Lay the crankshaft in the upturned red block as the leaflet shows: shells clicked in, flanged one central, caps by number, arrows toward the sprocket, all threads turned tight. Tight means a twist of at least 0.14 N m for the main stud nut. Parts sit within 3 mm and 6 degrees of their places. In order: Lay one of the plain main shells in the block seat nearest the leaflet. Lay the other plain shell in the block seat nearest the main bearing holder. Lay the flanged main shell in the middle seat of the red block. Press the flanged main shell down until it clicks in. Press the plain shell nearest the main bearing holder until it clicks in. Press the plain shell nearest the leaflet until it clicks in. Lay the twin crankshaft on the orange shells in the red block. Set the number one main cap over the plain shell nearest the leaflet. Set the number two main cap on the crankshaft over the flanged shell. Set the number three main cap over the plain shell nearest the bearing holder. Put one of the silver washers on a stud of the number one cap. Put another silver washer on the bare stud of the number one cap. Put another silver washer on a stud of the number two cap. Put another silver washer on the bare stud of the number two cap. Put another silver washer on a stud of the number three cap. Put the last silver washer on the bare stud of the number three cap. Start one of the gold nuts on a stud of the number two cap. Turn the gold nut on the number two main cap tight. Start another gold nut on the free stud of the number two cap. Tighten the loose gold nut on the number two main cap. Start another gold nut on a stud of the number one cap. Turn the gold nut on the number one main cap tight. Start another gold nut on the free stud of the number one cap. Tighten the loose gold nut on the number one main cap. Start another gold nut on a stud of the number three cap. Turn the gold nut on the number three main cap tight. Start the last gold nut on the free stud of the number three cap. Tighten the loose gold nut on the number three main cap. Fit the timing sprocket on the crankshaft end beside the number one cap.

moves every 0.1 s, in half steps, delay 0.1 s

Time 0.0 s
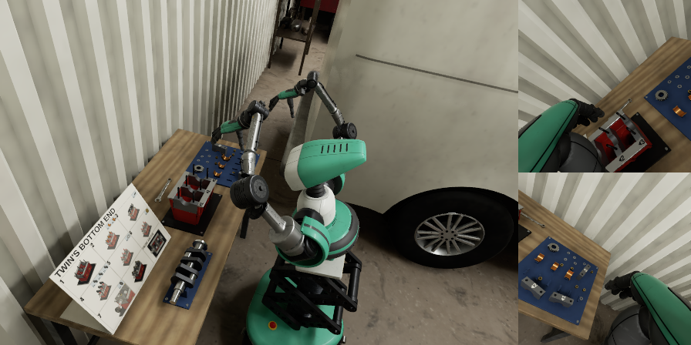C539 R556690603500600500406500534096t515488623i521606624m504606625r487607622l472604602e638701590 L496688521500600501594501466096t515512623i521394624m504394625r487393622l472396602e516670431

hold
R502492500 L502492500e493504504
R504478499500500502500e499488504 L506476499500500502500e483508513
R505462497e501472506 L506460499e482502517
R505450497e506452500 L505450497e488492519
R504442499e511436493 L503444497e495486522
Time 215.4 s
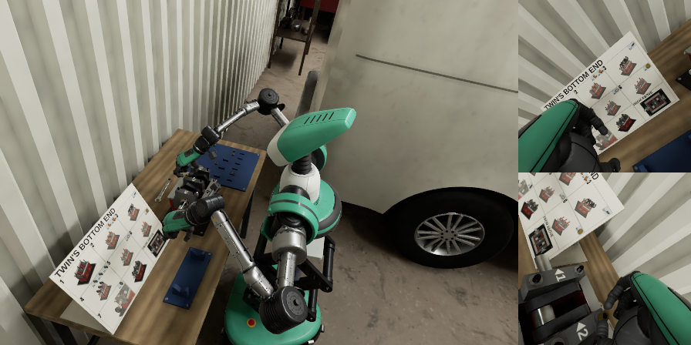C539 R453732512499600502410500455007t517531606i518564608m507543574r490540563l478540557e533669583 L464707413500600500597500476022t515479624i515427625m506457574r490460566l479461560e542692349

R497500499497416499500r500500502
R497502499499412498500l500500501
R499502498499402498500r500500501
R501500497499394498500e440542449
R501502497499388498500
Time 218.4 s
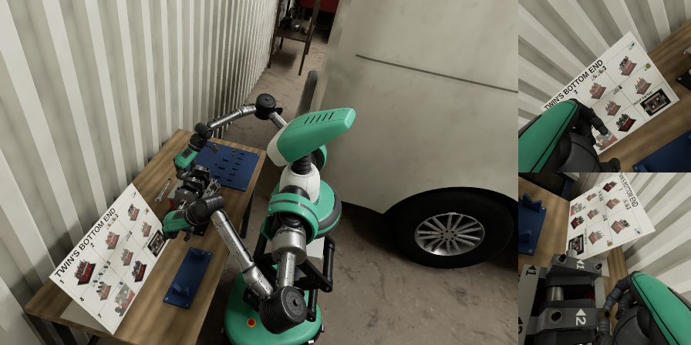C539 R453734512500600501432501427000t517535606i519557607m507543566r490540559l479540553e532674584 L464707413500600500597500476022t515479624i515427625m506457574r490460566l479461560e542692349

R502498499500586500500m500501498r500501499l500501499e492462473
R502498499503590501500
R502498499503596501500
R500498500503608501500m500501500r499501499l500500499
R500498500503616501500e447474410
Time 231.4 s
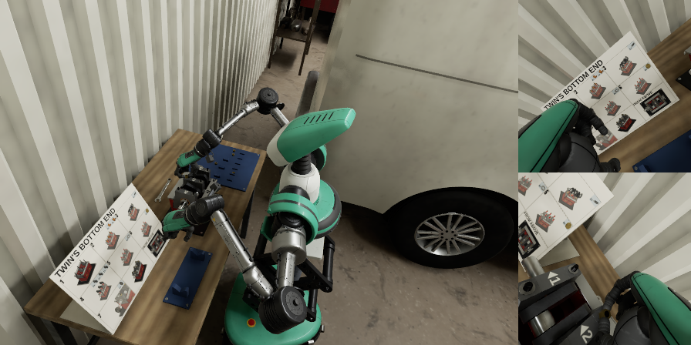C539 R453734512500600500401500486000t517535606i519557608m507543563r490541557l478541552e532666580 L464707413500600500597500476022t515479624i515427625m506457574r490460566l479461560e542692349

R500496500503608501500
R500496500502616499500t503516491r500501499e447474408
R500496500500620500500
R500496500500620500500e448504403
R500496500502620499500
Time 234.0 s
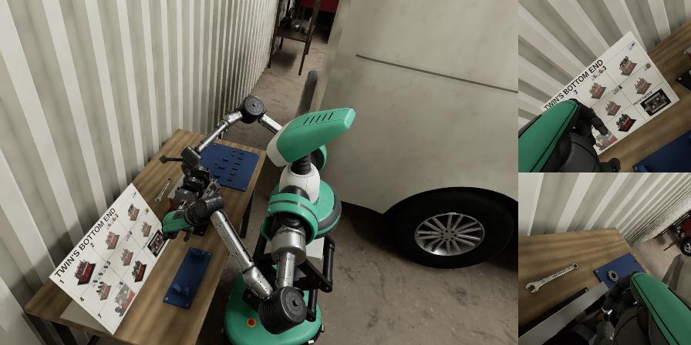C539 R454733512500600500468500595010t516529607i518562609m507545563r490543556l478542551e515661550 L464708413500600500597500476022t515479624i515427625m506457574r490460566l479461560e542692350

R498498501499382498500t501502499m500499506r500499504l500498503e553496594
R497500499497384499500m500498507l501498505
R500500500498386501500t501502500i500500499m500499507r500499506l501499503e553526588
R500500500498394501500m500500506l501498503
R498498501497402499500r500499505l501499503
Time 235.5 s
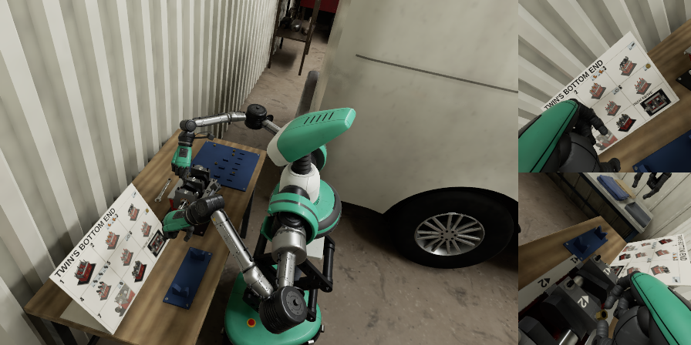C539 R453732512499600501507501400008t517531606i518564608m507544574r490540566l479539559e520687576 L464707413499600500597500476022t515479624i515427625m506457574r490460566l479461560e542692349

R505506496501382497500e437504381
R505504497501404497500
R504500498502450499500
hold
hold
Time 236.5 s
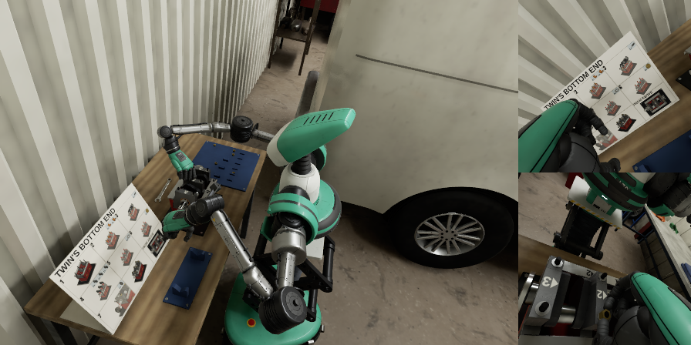C539 R453734511500600500581499441003t517534606i518560608m507544574r490540566l479539559e507689552 L464707413500600500597500476022t515479624i515427625m506457574r490460566l479461560e542692350

R501500502500544500500t501503497i501495497m500500499r500500499l500500499e518498547
R499500503500576500500t502510494i502490494m500500497r500500497l500500498
R498500505500600500500t502517491i503486490l501500497e551496600
R498498505498612501500t502515492m500500497r500500497
R501498506499618503500t502516491i503484490m500500497r500500497l501501497e575482597
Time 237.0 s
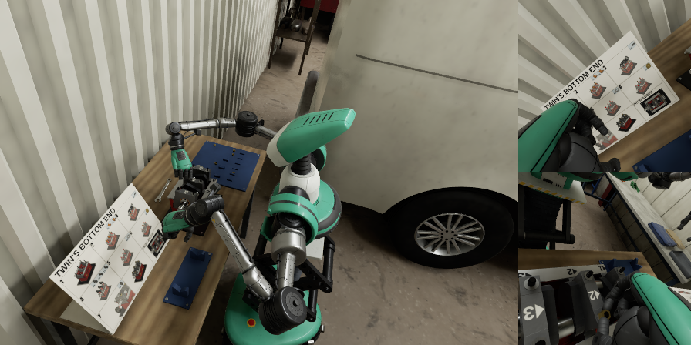C539 R453734511500600501549500413002t518534606i519558608m507544572r490540564l479539558e514689567 L464708412500600500597500476022t515479624i515427625m506457574r490460566l479461560e542692349

R501498506499618503500m500500497
R502498504498606501500m500500497r500500497l500500498e563454554
R502498504498594501500t501516491m500500497r499500497l500500498e547438529
R502498504498588501500
R504498503499584503500m500500497r500501497l500501498
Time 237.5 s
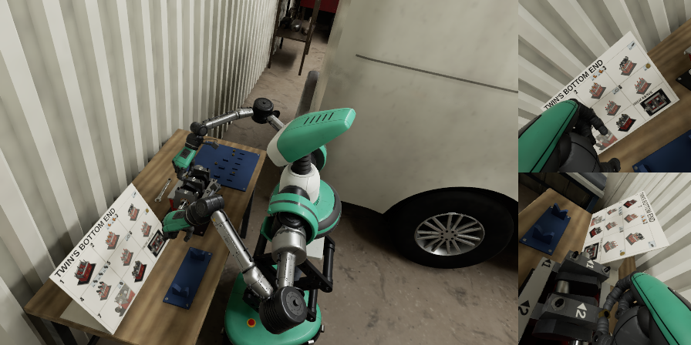C539 R453734512500600500443501418001t519535606i518558608m507544567r490540559l479539554e530679584 L464707413500600500597500476022t515479624i515427625m506457574r490460566l479461560e542692349

R504498503501582502500
R503498501500584500500e496466482
R503498501502590499500m500501498r499501499l500501499e475502479
R503498501503596501500
R503498501501606502500
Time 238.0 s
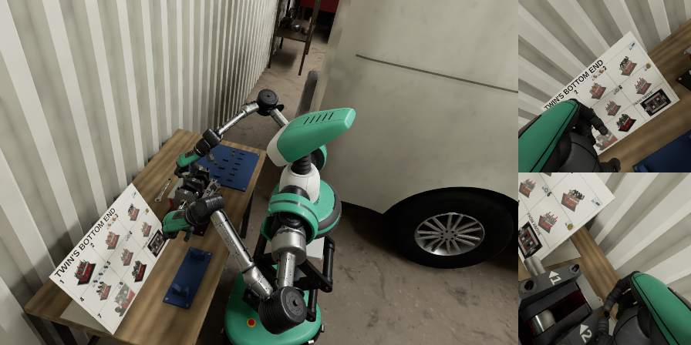C539 R453734512500600500401500484001t518535606i518559608m507544564r490541557l479541552e531670581 L464707413500600500597500476022t515479624i515427625m506457574r490460566l479461560e542692349

R502498499501614502500i504483489r500502499
R502498499503618501500e440480405
R502498499502618499500e445482398
R500498500502618499500e452498403
R500498500502620499500
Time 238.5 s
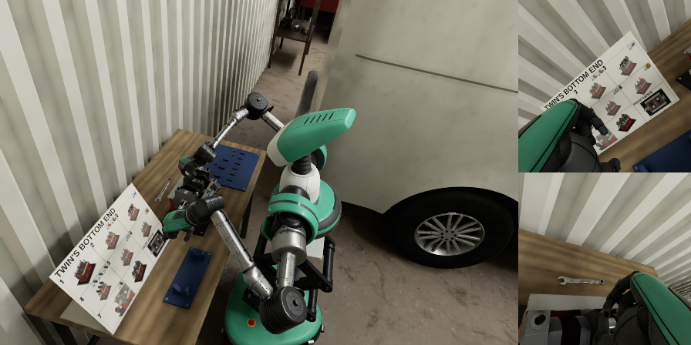C539 R454734512499600500437500578002t518535606i518558608m507545563r490543556l478541551e517665561 L464707413500600500597500476022t515479624i515427625m506457574r490460566l479461560e542692350

R502498499502620499500e460528415
R502498499502610499500e475516423
R500498500500568500500
R501498502500524500500
hold
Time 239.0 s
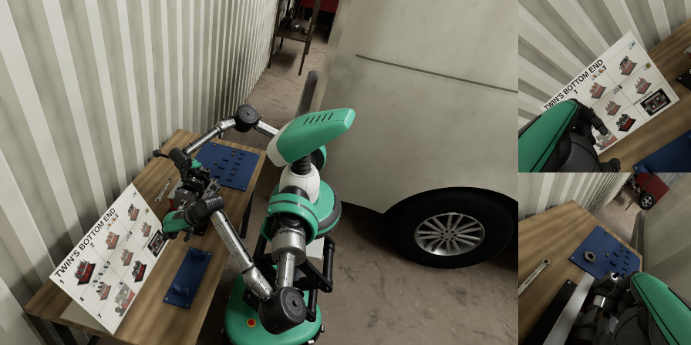C539 R454734511500600501528499596002t517534606i518558608m507545563r490543556l478541551e509670542 L464708412500600500597500476022t515479624i515427625m506457574r490460566l479461560e542692350

hold
R499498503499498498500t501513494i503487492
R499496503499496498500t500504498i501495498
R499496503498492501500t500499500i500501500
R499496503498488501500t500499500
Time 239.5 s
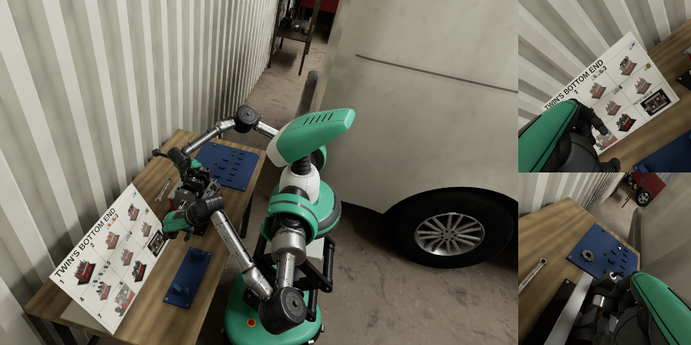C539 R454734511501600501528499596002t517534607i518558609m507545563r490543556l478541551e509670541 L464707412500600500597500476022t515479624i515428625m506457574r490460566l479461560e542692350

R501498502499488498500t500498500i500503500
R501498502499482498500t500497500
R499494503500446500500t500496499i499504500e517472527
R499490503500406500500
R501492502500386500500t500500499i499503499m500499503r500498502l500499502e540462572
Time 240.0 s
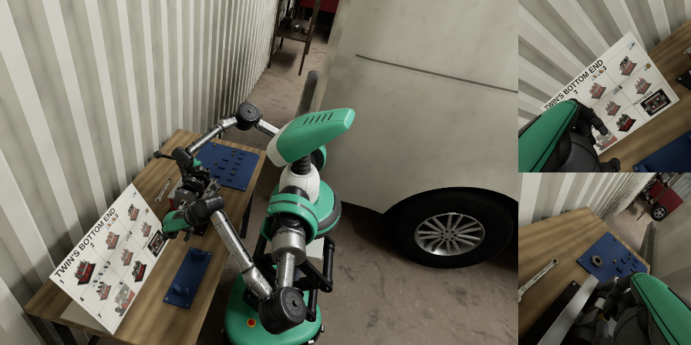C539 R454733512501600500504500600008t517530607i518561609m507545563r490543556l478541551e511667545 L464708413500600500597500476022t515479624i515427625m506457574r490460566l479461560e542692350

R501498502500382500500t500502500i500501499m500499506r500499504l500499503e546474582
R498500501500384500500r500498507l501497504
R497500499497384499500m500500506l501499505e553504594
R498500501497382499500m500500506r500500504
R498500501498384501500r500500502l500500503
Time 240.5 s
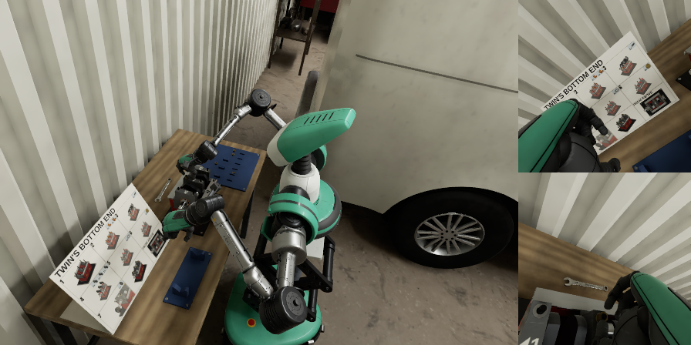C539 R453732512500600501413500550008t517530606i518563608m507544569r490541562l479539556e523662567 L464707413500600500597500476022t515479624i515427625m506457574r490460566l479461560e542692349

R498504501498396501500r500500502e541536564
R497508499498406501500l500500502
R497508499498426501500m499500501
R496504502498462501500r500499501
Rm500500501
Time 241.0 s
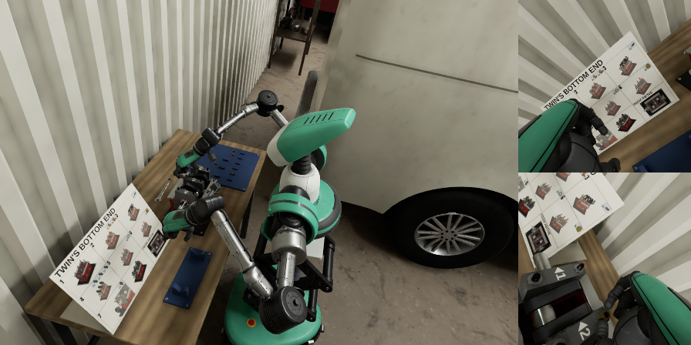C539 R453734512499600502408500460008t517531606i518563608m506544574r490541565l478539559e532671583 L464707413500600500597500476022t515479624i515427625m506457574r490460566l479461560e542692349

hold
hold
R502500499496504497500t500505500i500495500
R502502499496506497500
R502500499497510499500i501495500
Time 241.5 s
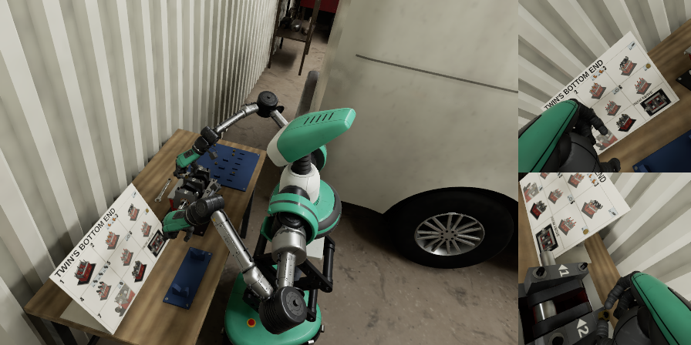C539 R453734512499600501410499456008t517531606i518563608m507544574r490540566l478539559e533672584 L464707413500600500597500476022t515479624i515428625m506457574r490460566l479461560e542692349

R502500499500514500500t500498500i501495500
R499500498500526500500t501502498i501496498m500500499e495484489
R499500498500538500500t502512493i503487492m500500497r500500498l501500498
R502500499500550500500t503522487i504482486r500500497
R504498500500560500500t503523485i502480485m500500497l501500497e481476469
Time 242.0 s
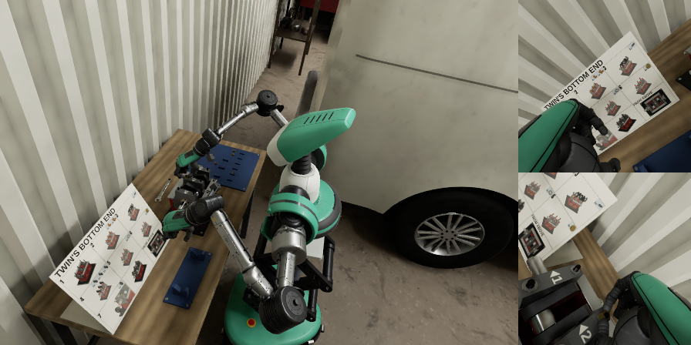C539 R453734512500600499403500476002t517534606i521557608m507544573r490540565l479539559e532670582 L464707413500600500597500476022t515479624i515427625m506457574r490460566l479461560e542692349

R504498498502564499500t504524485i499479485m500500497r500500497
R503498501502564499500t505523485i503477484m500500497r500500497l501500497e473476457
R503500501502564499500i504477483m500500497
R504500503500564500500t506523483m500500497r500500497l500500498
R504500503500566500500m500500497l500500498e469488448
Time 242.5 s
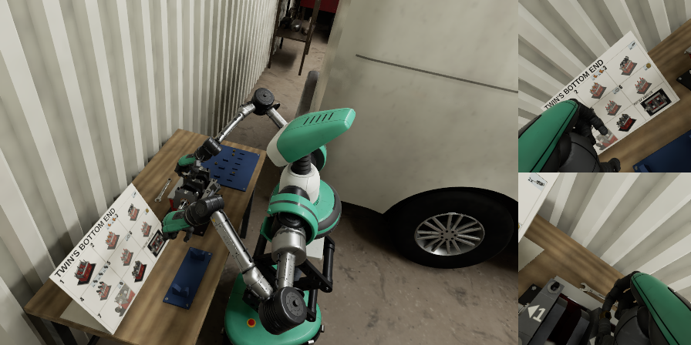C539 R453734512499600499404499528001t515535607i519558609m507544569r490540561l479539555e525664572 L464708412500600500597500476022t515479624i515427625m506457574r490460566l479461560e542692349

R503500501502566499500
R504500500501564497500m500500497r500501498l500501498
R504500500499560498500e475500452
R505500502500538500500
R505500502500514500500t508524483m500501499r499501499l500501499
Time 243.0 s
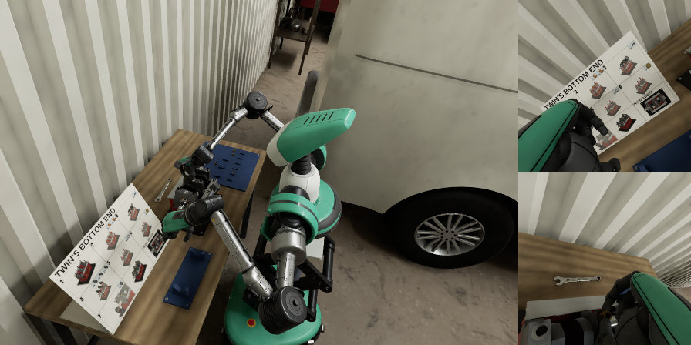C539 R453734511499600499441500581001t514535606i519558609m507544564r490541558l479540552e517662558 L463708412500600500597500476022t515479624i515427625m506457574r490460566l479461560e542692349

R503498501500496500500
hold
Ri505477482r500501499l500501499
hold
hold
Rt506517490i503484489r500501500
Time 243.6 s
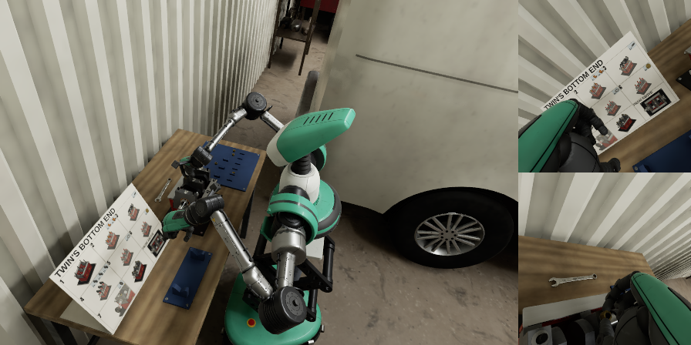C539 R453734511498600500444499583001t514535606i519558609m507545563r490542556l478542551e517662557 L464708413500600500597500476022t515479624i515427625m506457574r490460566l479461560e542692350

Rt502504498i501496498r500500501
Rt500499500i500501500
Rt500498500i500502500r500499500
Rt500498500i500502500
R500498500t500497500i500503500
Rt500496500i500504500 L500500500
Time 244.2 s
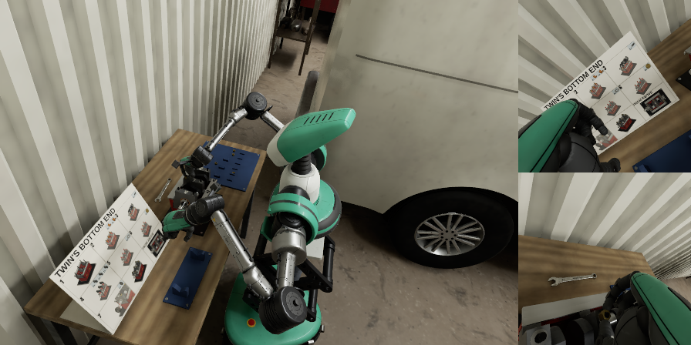C539 R454734512498600500444499583005t514533606i519560609m507545563r490542556l478542551e517662557 L464707413500600500597500476022t515479624i515427625m506457574r490460566l479461560e542692350

R500498500t501498500i499504499m500499504r500499502l500498503
R500498500t502500500i499502499m500500506r500499506l500499503
Rt503501500i499500499m500500506l501498506
Rm500500506l501499503
Rm500499505r500500502
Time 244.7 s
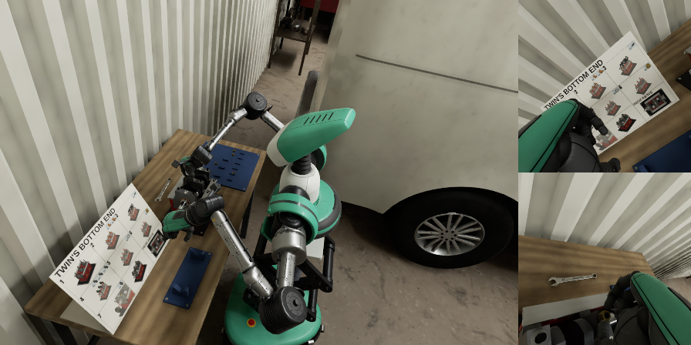C539 R454733512498600500444499583009t516530607i518564608m507544569r490540562l478540555e517662557 L464708413500600500597500476022t515479624i515427625m506457574r490460566l479461560e542692349

R500496500t501498500i500501500m500499504r500500502l500500502
R502478504500498500500r500500502
R503460512500494500500r500500502
R513458542500482500500r500500502l500500502
R523468577499470498500
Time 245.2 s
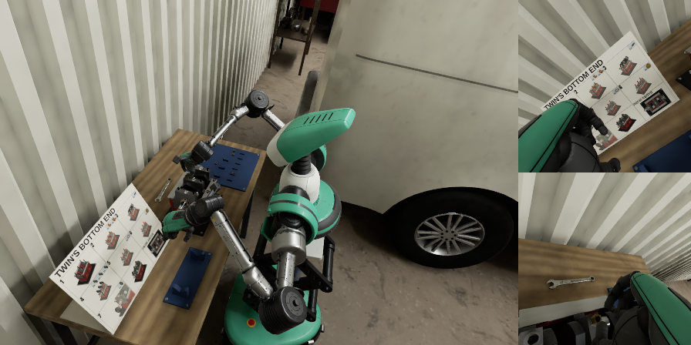C539 R454728514498600500440499580010t518529606i518565608m507543574r490540565l478539558e519661559 L464708412500600500597500476022t515479624i515427625m506457574r490460566l479461560e542692349

R532478604499458498500e588502611
R535486616500452500500l501500501e609516619
R537496620500448500500e622538613
R536508618500446500500e627562601
R536528614500446500500e625578582
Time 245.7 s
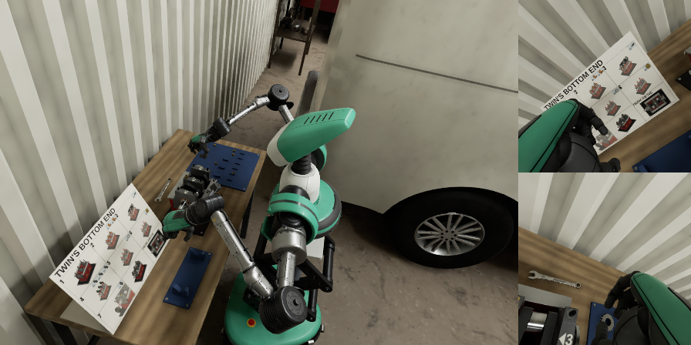C539 R462724540499600500415499553010t518529606i518565608m507543574r490540566l479539560e544664588 L464707413500600500597500476022t515479624i515427625m506457574r490460566l479461560e542692349

R534546610500446500500
R531566603500446500500
R529578595500446500500
R527586591502448499500
R527586589502450499500
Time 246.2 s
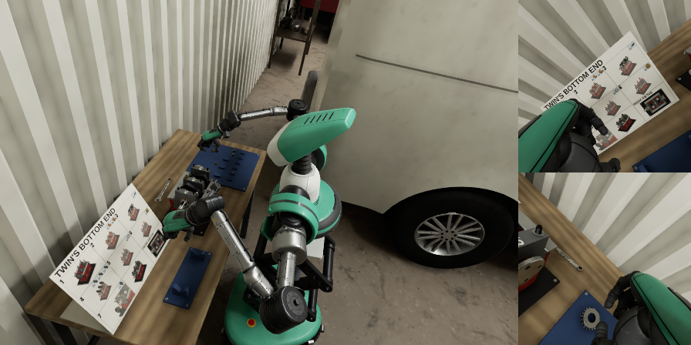C539 R471740572500600499400500499010t518529606i518565608m507543574r490540566l479539560e574686602 L464707413500600500597500476022t515479624i515427625m506457574r490460566l479461560e542692349

R527586589500450500500
R526586587501450502500
R522586574501458502500
R516582552503468501500
R509566529503482501500
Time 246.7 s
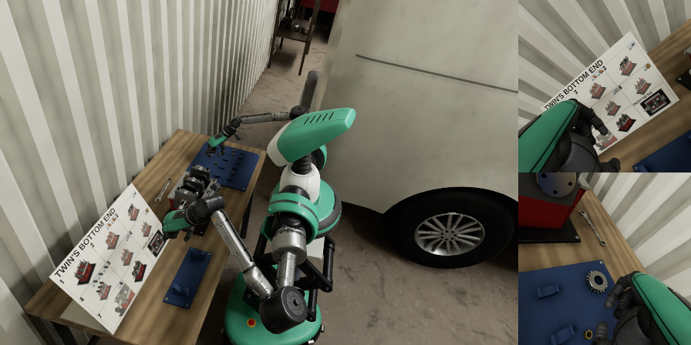C539 R478764594500600499409500458010t518529606i518565608m507543574r490540566l479539560e580693603 L464707413499600500597500476022t515479624i515427625m506457574r490460566l479461560e542692349

R505548511500492500500e484514499
R501526502
hold
R500498500
hold
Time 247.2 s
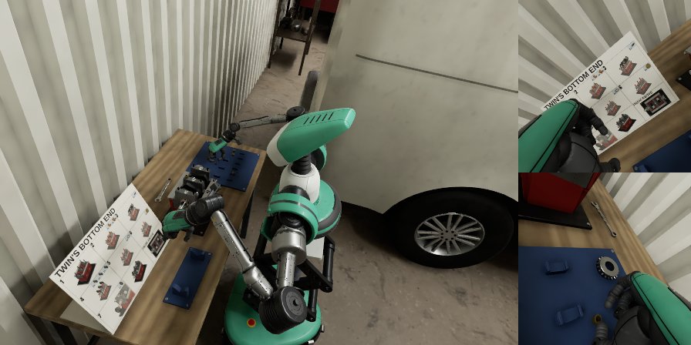C539 R479773596500600499412500452010t518529606i518565608m507543574r490540566l479539560e576695603 L464707413500600500597500476022t515479624i515427625m506457574r490460566l479461560e542692349

R502502499
R502514499503502501500
R502526499
R500528500
R500522500501502502500
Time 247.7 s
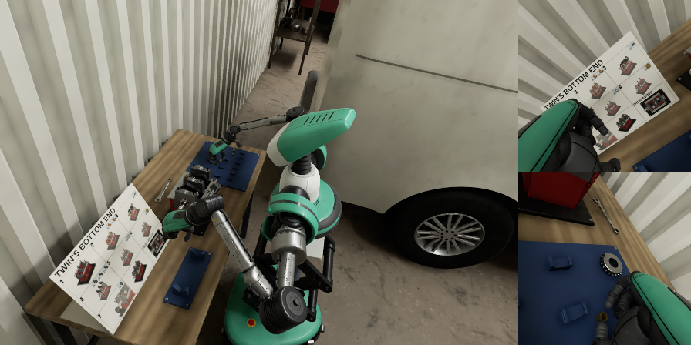C539 R479776596500600500412500453010t518529606i518565608m507543574r490540566l479539560e576696603 L464707413500600500597500476022t515479624i515427625m506457574r490460566l479461560e542692349

R500512500
R500502500500500500500
hold
hold
Rt500503500i500498501
Rt500505500i500496501
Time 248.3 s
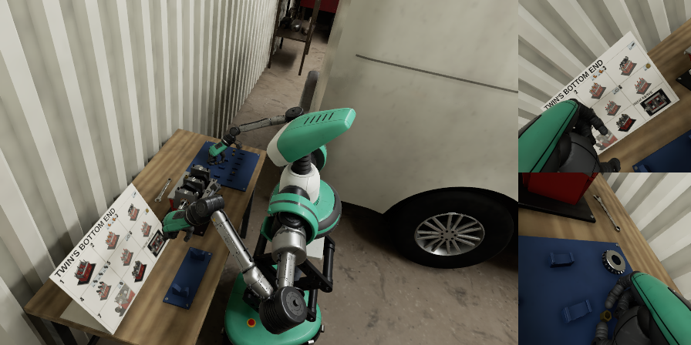C539 R479779596499600501411500454010t518529606i518564607m507543574r490540566l479539560e575696603 L464707413500600500597500476022t515479624i515427625m506457574r490460566l479461560e542692349

Ri500495500
Rt500503500i501495500
R503502501t500502500i501495500
Ri500500501
Rt500499499i500499499l500500499
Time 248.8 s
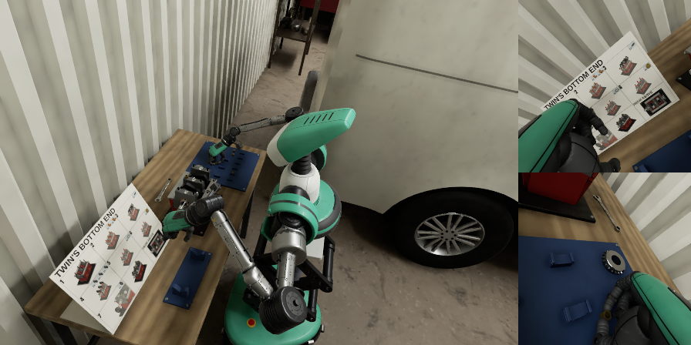C539 R479779596499600501411499454002t518533607i519559608m507543574r490540566l479539560e575696603 L464708413500600500597500476022t515479624i515428625m506457574r490460566l479461560e542692349

Rt500502498i500497498m500500497r500500497l500500497
R500500500
R500488500t501504498i501496499m500500497r500500497
R500470500i501496499m500500497r500500497l501501498
R500450496500496500500i501495499m500500497l501501498
R498434487500490500500t500504499m500500497r500500497l501501498
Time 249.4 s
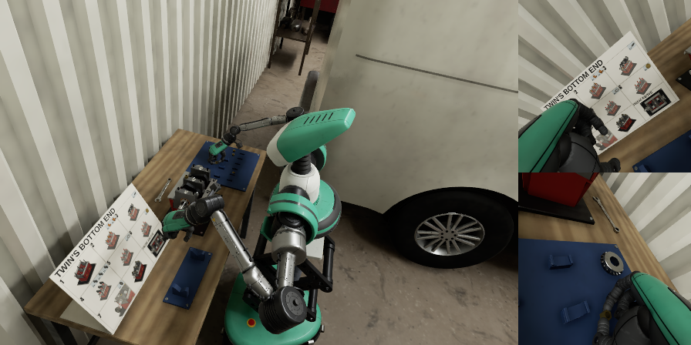C539 R479776596499600501411500454002t518534606i519558607m507543570r490540562l479540556e576696603 L464708413500600500597500476022t515479624i515427625m506457574r490460566l479461560e542692349

R495420465500472500500i500495498m500500497r500500497l500500498
R493414443499454498500
R491410425499440498500m500500497r500501497l500500498
R489408412500430500500
R488408408500426500500e433464494
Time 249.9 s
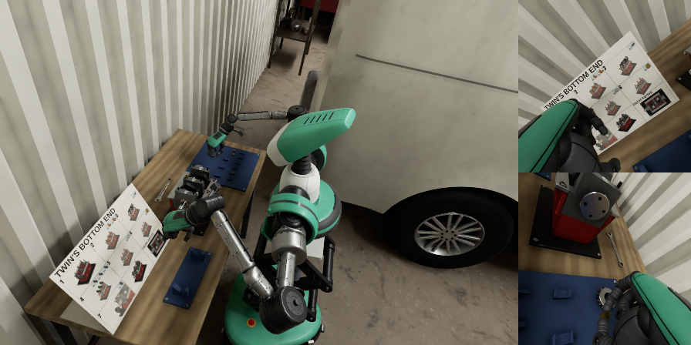C539 R478757587499600501426500433002t518534606i518558608m507543566r490540559l479540554e575693603 L464707413500600500597500476022t515479624i515427625m506457574r490460566l479461560e542692349

R490408408499426498500m500501498r499501499l500501499
R489410406499426498500
R489418401499424498500
R488432395499422498500m500501499r500501499l500501499e402462462
R487448389499424498500e399464450
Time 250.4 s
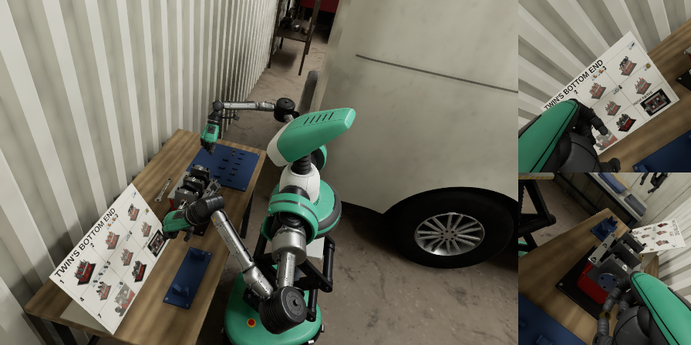C539 R475731559499600501493501400002t518534606i518558608m507544563r490542557l478541552e555684599 L464707413500600500597500476022t515479624i515428625m506457574r490460566l479461560e542692350

R487466380499424498500e398476438
R488486375499424498500e397484427
R487500378499428498500e403488417
R487506384500434500500e412496411
R490510399498444501500e424504414
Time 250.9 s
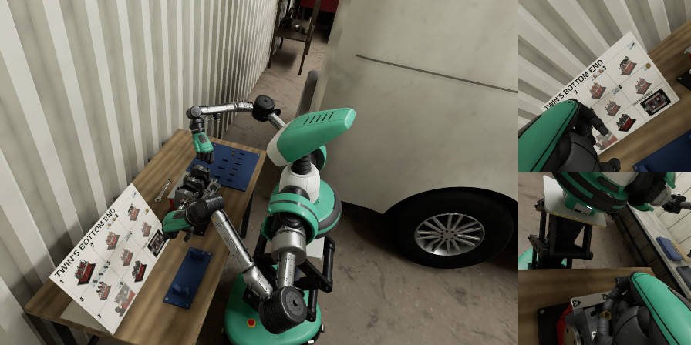C539 R472723530500600500555500417003t518534606i518558608m507545562r490542556l478542551e527677581 L464708413500600500597500476022t515479624i515427625m506457574r490460566l479461560e542692350

R492510418498454501500e445506426
R495518447500470500500e464510448
R498526472500484500500e479510470
R499520489
R501508497499498503500
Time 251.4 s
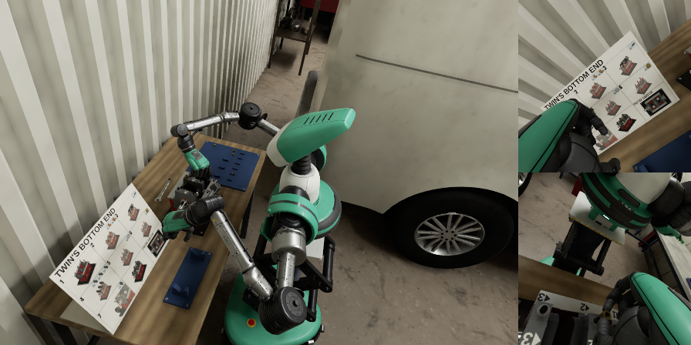C539 R470728508500600499586499448003t518534606i518558608m507545562r490542556l478542551e514679564 L464708412500600500597500476022t515479624i515428625m506457574r490460566l479461560e542692349

hold
hold
hold
hold
R501500502499500498500
R501506502498500496500
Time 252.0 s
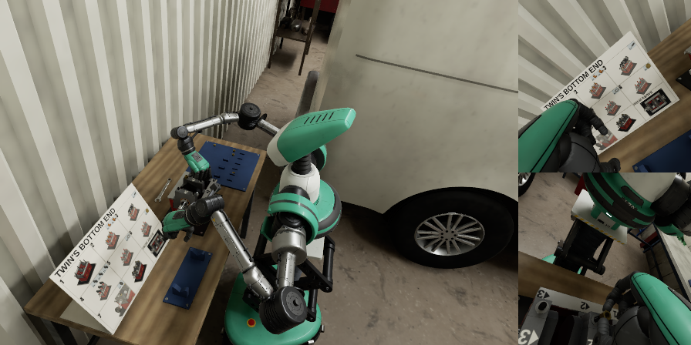C539 R470729507499600499586500449003t518534606i518558608m507545562r490542556l478542551e514679564 L464708413500600500597500476022t515479624i515427625m506457574r490460566l479461560e542692349

R500510500498500496500
R500510500
R500510500499500498500
R500510500
R500510500
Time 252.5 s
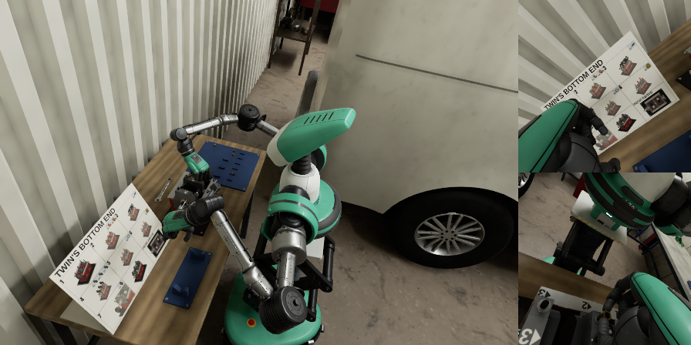C539 R470731507502600498586497449003t518534606i518558608m507545562r490542556l478542551e513681564 L464708413500600500597500476022t515479624i515428625m506457574r490460566l479461560e542692349

R500510500
R500508500
R500500500
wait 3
Rt501503499i501495497r500501500
hold
Ri501494497m500500501
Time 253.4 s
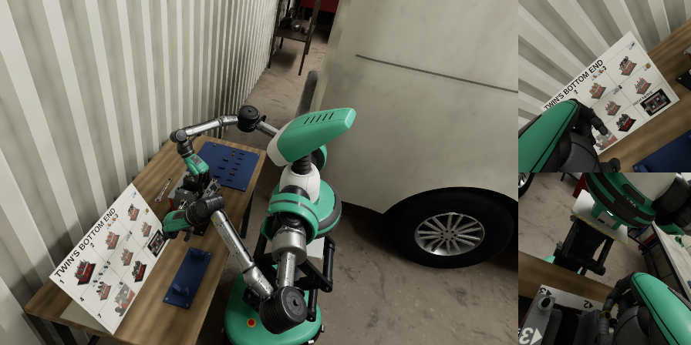C539 R470733507502600498586497449003t518534606i518558608m507545562r490543556l478542551e513682564 L464707413500600500597500476022t515479624i515427625m506457574r490460566l479461560e542692349

R500500500501508502500t501509496i502490494m500500502r500500501l501499501
R500500500503520505500t501515492i503485490
R498500501503538505500t502516491i504484489
R498500501502554504500t501517491m500500499r500500499
R499500503501578502500l500500499e543488557
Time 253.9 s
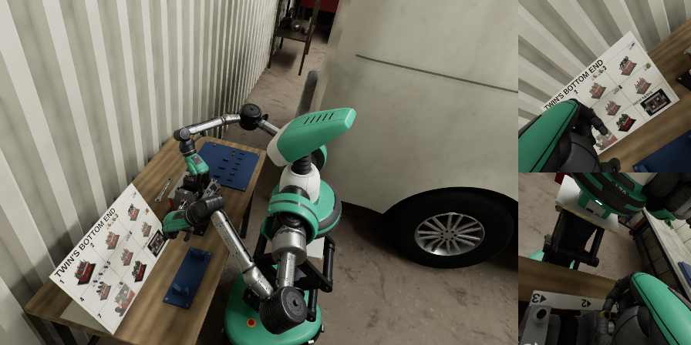C539 R469733507499600499574500432002t519534606i519557607m507545564r490543557l479541552e515682568 L464708412500600500597500476022t515479624i515427625m506457574r490460566l479461560e542692349

R497500504500602500500
R497500504500614500500e571474570
R498500505500618500500
R500500504500610500500e568454541
R499500503498596501500
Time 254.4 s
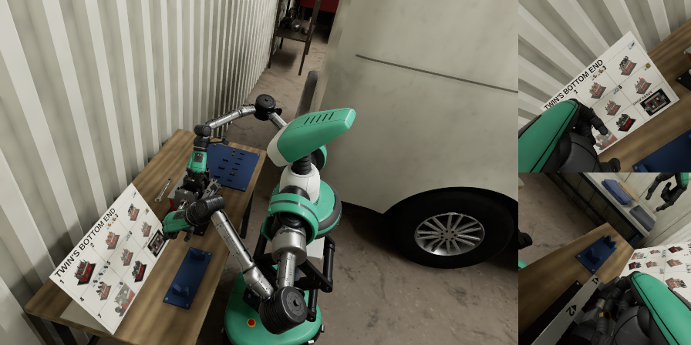C539 R469733507499600501485501401002t519535606i518557607m507545563r490543556l478541551e531676584 L464708412500600500597500476022t515479624i515427625m506457574r490460566l479461560e542692349

R501500502498588501500e540430496
R501500502500580500500
R501500502500574500500
R501500502502572499500
R503500501502572499500e502446457
